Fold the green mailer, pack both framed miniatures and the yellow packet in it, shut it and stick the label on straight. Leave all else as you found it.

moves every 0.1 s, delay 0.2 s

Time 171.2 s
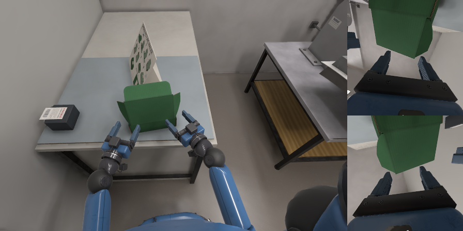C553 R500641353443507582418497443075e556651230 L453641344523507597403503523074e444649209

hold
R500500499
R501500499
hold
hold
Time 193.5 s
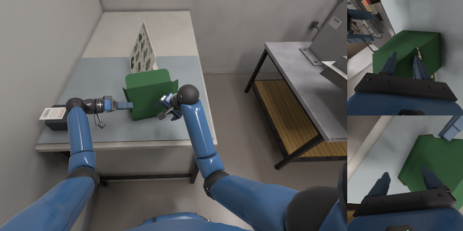C553 R488654369465585539430449550085e536645285 L446657383582543537444571543045e425638287

R472507491510532512500
R473507492511532512500
R478510498509525510500
R484514506505515506500
R490517513502507503500
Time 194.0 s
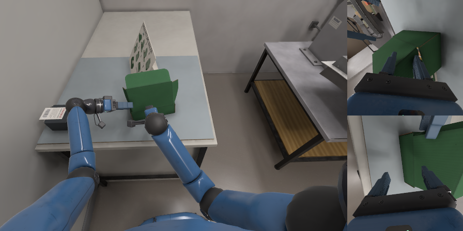C553 R472658365483572567478431569085e531649272 L446657383582543537444571543045e425638287

R494518518
R498514515503500501500
R500506507506500501500
R501502501505500501500
hold
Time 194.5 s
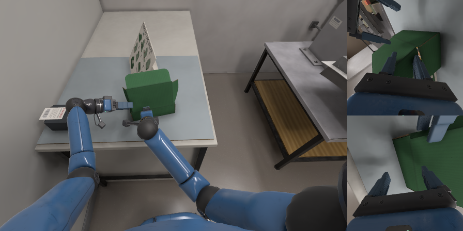C553 R468666371487567573488426566085e528648272 L446658383582543537444571543045e425638286

hold
hold
hold
hold
L493500498
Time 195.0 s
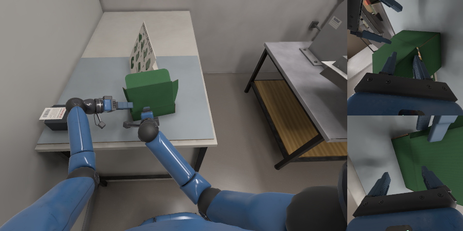C553 R468666371486564575489424563085e529649271 L446657383582543537444571543045e425638286

L485500497
L475500495
L471497496500499501460
L476484509498496505460
L485472523497492510460
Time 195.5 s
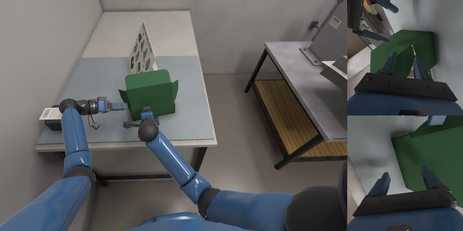C553 R468666371486565575489424563085e529649271 L438658381582543537444571543045e422637287

L492468528496491513500
L495471527496491512470
L501479528497491511500
L507489529497491511500
L515497533496491512500
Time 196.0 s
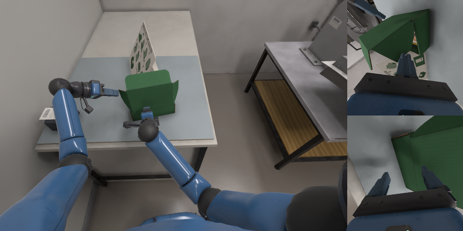C553 R468666371486565575489424563085e529649271 L431645392569558543428562531001e420630295

L521502536496490513500
L524506534497490512500
L525508529497491512500
L524511519497492512500
L524515510497492511500
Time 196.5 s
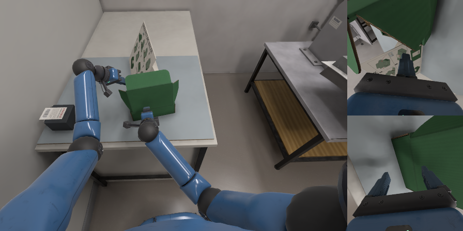C553 R468666371486565575489424564085e529649271 L441644412543575549411544511000e429622306

L523518502497492509500
L520515498498494507500
L511509498499496504500
L504505499
L501504501
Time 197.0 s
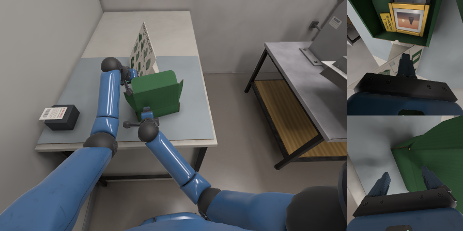C553 R468666372486564575489424563085e529649272 L453651415523584549404528498000e441620309

hold
hold
hold
L491498501
R501499499500500500460 L481494502
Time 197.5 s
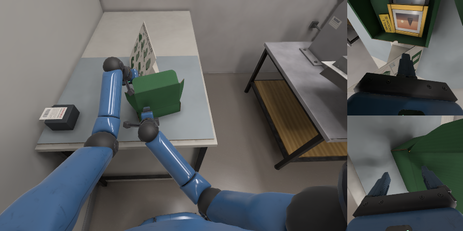C553 R468666371486565575488424563085e530649272 L453651415523584548404528497000e442620309

R508495490500500500460 L470495502
R515492482500499499460 L464498500
R520494485498494496500 L463504493504502497500
R523497493496488493460 L464510486507503494500
R526500503493482490460 L467515481508503493500
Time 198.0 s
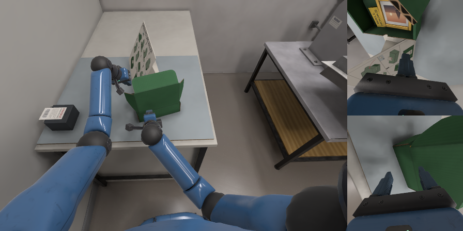C553 R472664366485565575486424564062e532650268 L440650415523583550404528497000e436619309

R529502509492477487460 L472516479508503493500
R531503512491475486500 L485518475508503493500
R531503512491475486500 L498519470508503492500
R532503512491475486500 L508521464509503492500
R533503511493475487500 L514522459509504492500
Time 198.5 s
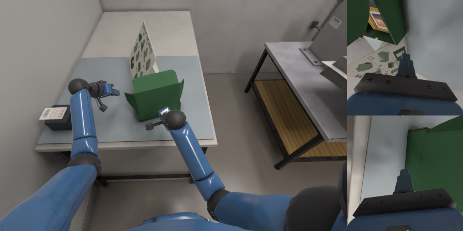C553 R486665369476577559451438562000e538650271 L426658406535573559408539507000e427631296

R533502512497473493500 L516522460508504492500
R533501514500472499500 L516520465508503492500
R533501515502471502500 L518519478506502494500
R532501517502470503500 L522518490503502497500
R528503520502470503500 L525516501501501499500
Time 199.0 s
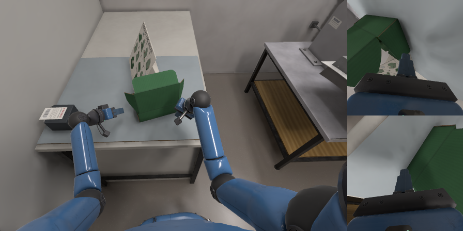C553 R504666375465586537418453533000e542647283 L432669385549556567416550519000e431646272

R522505524503472504500 L524514506
R515505530510476506500 L514508505
R509505536517480510500 L504503501
R506505537521482511500
R505505537521483511500
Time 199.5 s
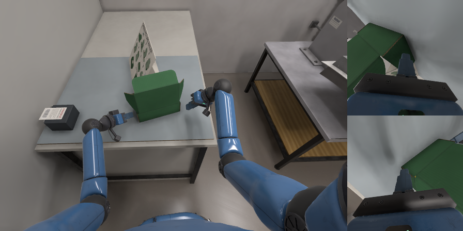C553 R517668387443580519418445483000e550640298 L443677384552553567418552522000e434648267

R503505533519485511500 L500499500
R502505529517487510500
R498507521513490507500
R491509511508493504500
R484512501505497501500
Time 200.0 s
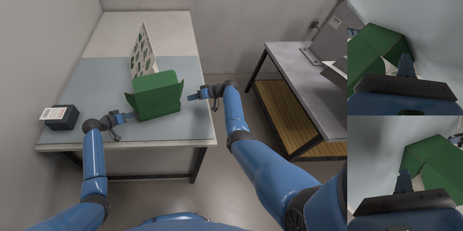C553 R520671407420556523444445438000e557627314 L443677384552553567418552522000e434648267

R479513495502499500500
R483511494
R493505497
hold
hold
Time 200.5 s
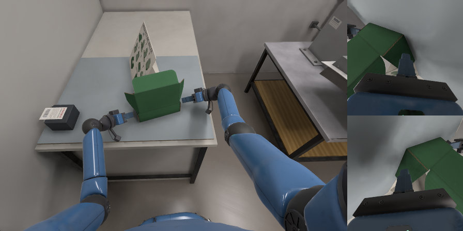C553 R512677408418552522448447433000e555622319 L444677384552553567418552522000e435648268

hold
hold
R493499498 L507500503
R487499497 L514500506
R488500497 L513500506
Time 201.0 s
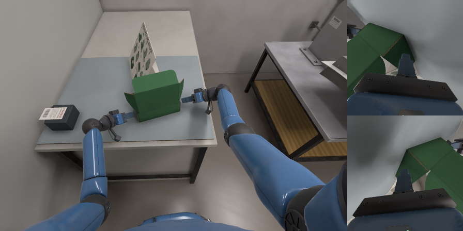C553 R512677408418553522448447433000e555623318 L444677384551553567418552522000e434648267

R493500497 L508500503
R496500494500501500500 L503499498500501500500
R497500490500502500500 L501499494500502500500
R496500482500502500500 L499499488500503499500
R496500474500503500500 L497499483500504499500
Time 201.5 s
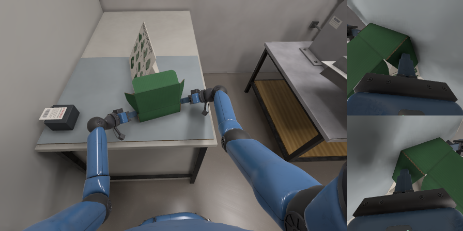C553 R508677405418553523447447434000e552627315 L448677385552553567418552523000e436648268

R495500467500504501500 L496499479500505500500
R494500463500505501500 L496499476500506500500
R494500462500505500500 L495499475500506499500
R494500463500505500500 L496499476500506499500
R495500466500505501500 L497499479501506499500
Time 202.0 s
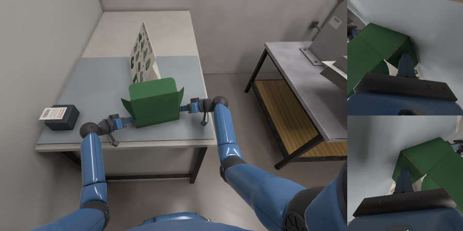C553 R506677392420553529442448437000e551642295 L446677377556553563419552528000e435650263

R495500471500504501500 L498500481500505500500
R495500480 L499499487500504500500
R496500487499501500500 L500499492500503499500
R497500494 L501500496
R499500498 L501500498
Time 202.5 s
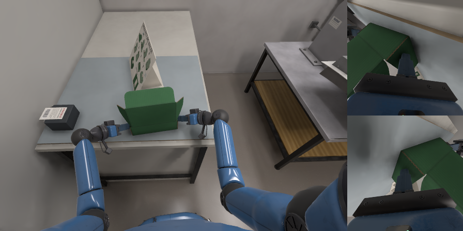C553 R505677376423553536437448443000e550650276 L443677366562553558422552535000e435651258

R505500500 L495500498
R513499499501500500540 L488499495501500500540
R519493489506502498540 L486492483505499504540
R521485476511503496540 L488485471509497507540
R518477470514504495540 L492478466512495509540
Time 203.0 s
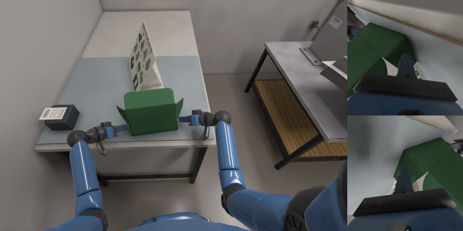C553 R508676374424553538436449443000e550651273 L439677364562552559422551536000e434651257

R512472470516504495540 L498472467513495510540
R503467473516505495540 L506466473513496510540
R494462477516505495540 L513462481514496510529
R490462482515505495500 L516462486513495509500
R488465487514504496500 L516465491512495509500
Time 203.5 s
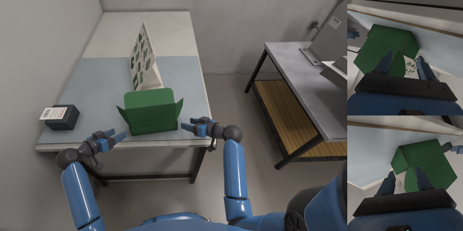C553 R514662360433547558427473437062e549654251 L438662348547547575412527539072e443654237

R485471496513503496500 L516471501511496508500
R482478506512503496500 L515478511511497507500
R479484514511503497500 L514484520510497507500
R480489518510503497500 L513489523508497506500
R488494512506502498500 L508494516505499503500
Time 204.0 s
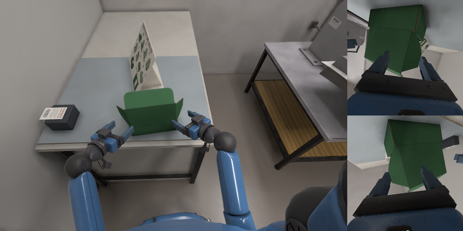C553 R506646357441536573421495439081e551653240 L446646348534535587406505535079e447652225

R496498503
R500499499
L500499498500500500500
L500499499
hold
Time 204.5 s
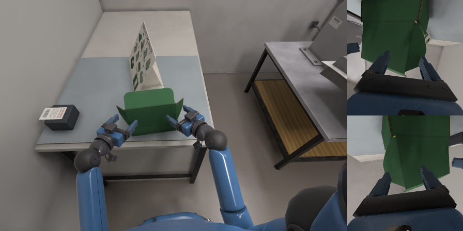C553 R502644361444532577420501441081e551653243 L449644353532531590406499534079e445653226

hold
R500500501 L500500501
R500501501 L500500501
hold
hold
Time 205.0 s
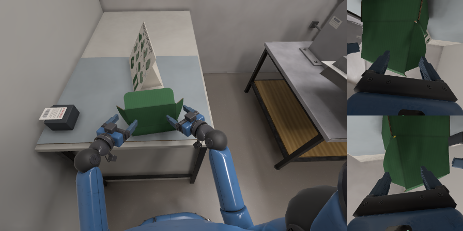C553 R502644361444532576420501441081e551653243 L449644353531531590406499534079e445653226

hold
R501499510 L497500509
R501499519 L495499518
R498500521498500500500 L496500521497500500500
R495501517495501499500 L499501518495500500500
R492500511494501499500 L504501513494500499500
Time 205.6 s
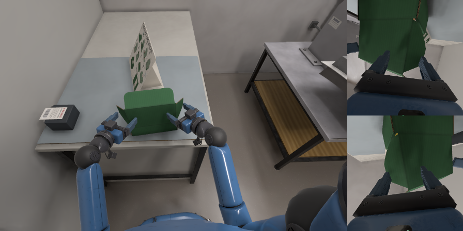C553 R502644365444532577420501441081e550654248 L448643357532531590406499534079e444653231

R491500505494500499500 L507500507494500499500
R491500500496500499500 L508499503
R491499498 L509499501499500500500
R491499498 L510500501
R491500499 L509500502
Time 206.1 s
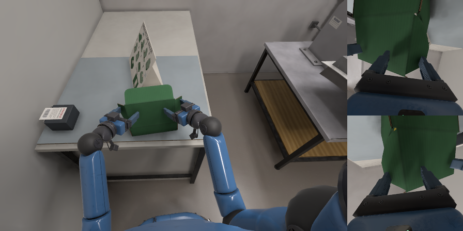C553 R498644370445539574419497441081e548653256 L450644363532539586406503533079e442654240

R491500499 L509500502
R492500499 L508500502
R494500499 L507500501
R496500499 L505500500
L503500500
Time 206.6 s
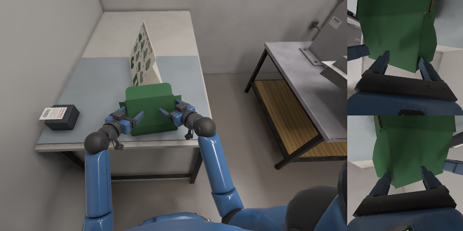C553 R493644370445540574419497441081e547653257 L455644364532539586406503533080e442654240

R498500500
hold
hold
R499499495502499501500 L502499496502501500500
R500498490505499501500 L503498491505501501500
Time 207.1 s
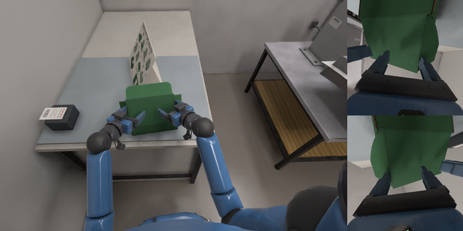C553 R492644370446540574419497442081e547653257 L456644364531539587406503533080e442654240

R501497483508499501500 L504497484508501501500
R502497479510499502500 L505497479510500501500
R503500477511499502500 L505499477511500502500
R504502477512500502500 L505502477512501502500
R504505477512500502500 L504505477512501502500
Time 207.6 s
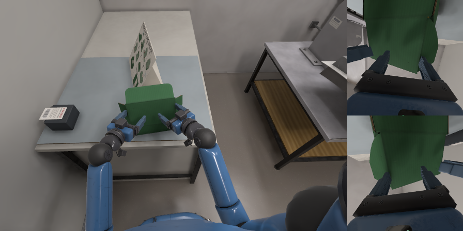C553 R493643362444529578419503441081e551654248 L458643356531528591406497533079e443653230

R503507479512500502500 L503507478511500502500
R503508482510500502500 L503507482510500501500
R503507487507500502500 L501506487508500501500
R508503494504500501500 L494504492
R513502502501499500492 L488502498501500500492
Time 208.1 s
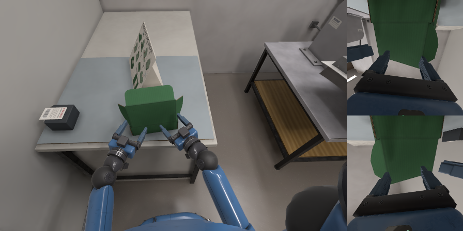C553 R495647351444510582419512443081e558651231 L459646345531510595406487532079e443650211

R513505512500496502500 L485504507501503498500
R511509519500494504500 L484508514502506497500
R511509524501492504500 L482510519502508496500
R512510526501491505500 L481511521502508495500
R512509524501492505500 L483510519502507495500
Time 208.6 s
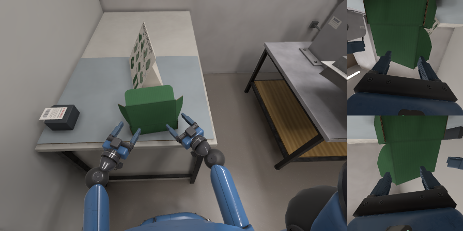C553 R501650356438506578422510438072e554651231 L452649348536506593408488537071e447650214

R510507519501493504500 L486508515502506496500
R507504512501495502500 L491504509501504498500
R503501504500498501500 L496501503500502499500
hold
hold
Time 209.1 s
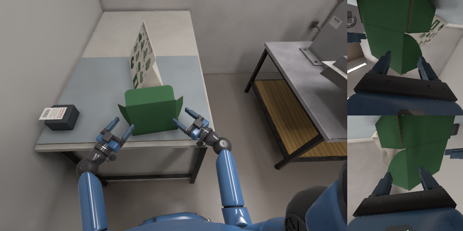C553 R506654365428500570430507429073e550653244 L445653356547500588412493547071e446653228

hold
hold
hold
hold
R500499499 L501500499
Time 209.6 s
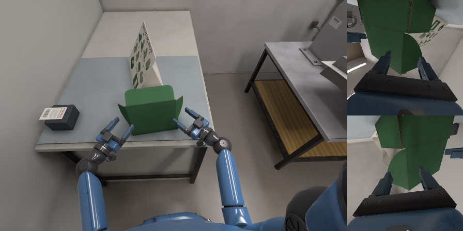C553 R506653365428500570430506429073e550653245 L445653356547500588412494547071e446653229

hold
hold
hold
R498503510491500498500 L500503509491500498500
R496505519482499497500 L501505517483499497500
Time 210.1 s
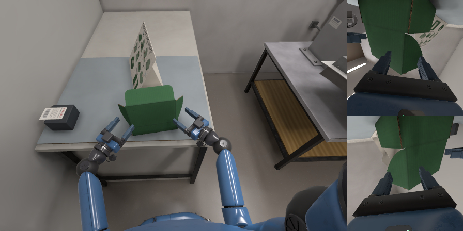C553 R506653365428500570430506429073e550653244 L445653356547500588412494547071e446653229

R494504519486500498500 L501503519487499498500
R493503513495500499500 L503502515
R492501506 L506501509499500500500
R492499501 L508500503
R492499498 L508499500
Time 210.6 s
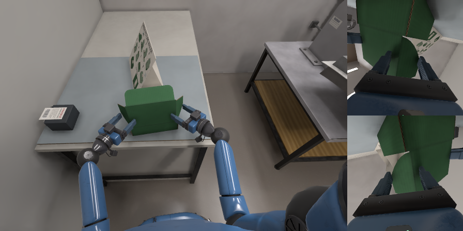C554 R503655372428514568431496428073e550654252 L446655363546514587411504546071e443654235

R492499498 L508499501499500500500
R491500498499500500500 L508500502
R491501499 L508500502
R492500499 L508500502
R491500499499500500500 L509500501499500500500
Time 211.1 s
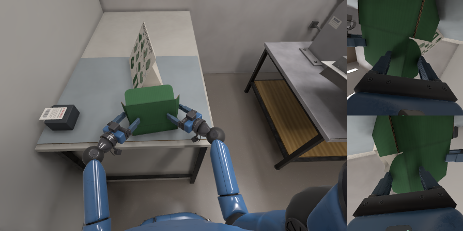C553 R499655372428515568431495428073e549654253 L451655364546515587411505546072e443654236

R491500499 L509500501
R491500498 L508500501
R493500498 L506500501
R495500499 L505500501
hold
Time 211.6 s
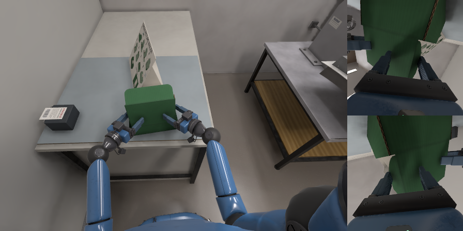C553 R494655372429515568430495428073e549654253 L455655365546515587411505546072e443654235

hold
hold
R498499502496498499497 L499500503496501499500
R496499505491497498496 L498500505492502498497
R497499508488496498500 L498499508488504497500
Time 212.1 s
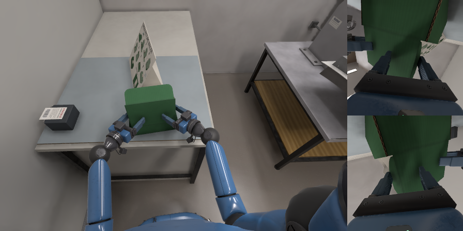C553 R493655372428516568431494428073e549654253 L456655365546516587411506546072e443654235

R499499510486496498497 L497499509485505497500
R500499512483495498500 L496500510483505496496
R500500512482495499497 L496500511482505495494
R500501512481495499500 L496501512482505495500
R500502511482495499500 L496502511483505495500
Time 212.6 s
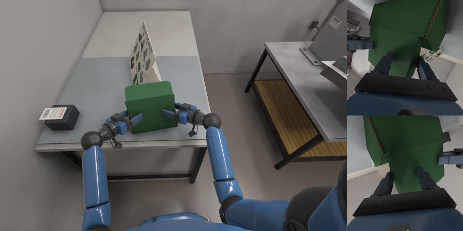C553 R493655377424535555436477427064e548652265 L454655370554534577416524549063e441653247

R500501507489497500500 L498501506489503497500
L499500502
hold
hold
hold
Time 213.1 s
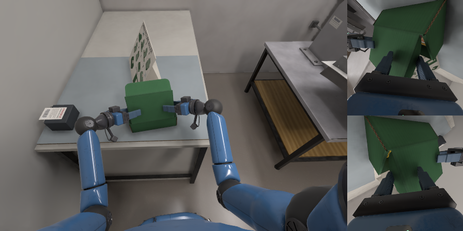C554 R493656380422545543440462430064e547649278 L453656373560546566420538547063e437651260

hold
hold
R499502501498499499500 L501502501499500499500
R499503501496499499500 L501503501497500499500
R499504502493500499500 L500504502493501499500
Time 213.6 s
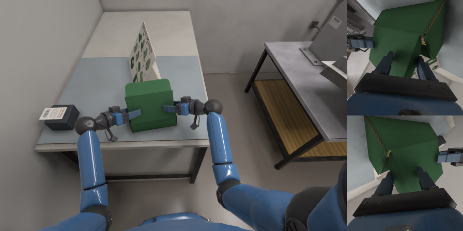C553 R493656380422545543440462430064e547649278 L453655373560545566420538547063e437651260

R499505503490500498500 L500505503490501498500
R499505504489500498500 L500505504488500497500
R499505504488500498500 L500506504488500498500
R499505503489500498500 L500505504489500498500
R499504502491500498500 L500504503491500498500
